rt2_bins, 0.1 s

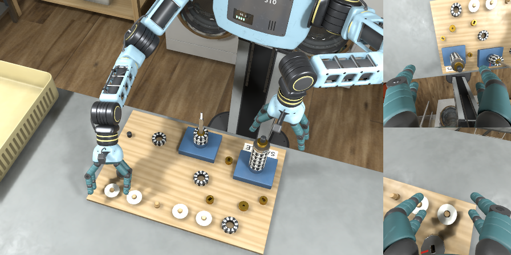R 725 -190 61, 59 29 -75, 44 -90 0, 85, tips 19 -51 131, 19 51 131, -19 51 131, -19 -50 131. L 469 202 263, 0 0 -100, 0 -100 0, 112, tips 19 66 131, 19 -66 131, -19 -66 131, -19 66 131. Camera 1116 266 1111, -53 -26 -81, -44 90 0

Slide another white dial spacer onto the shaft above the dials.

0 128 128 126 128 128 128 102 128 134 128 128 122 128 128 122 128 128 134 128 128 128 128 128 128 128 0 128 128 128 128 128 128 128 128 128 128 128 128
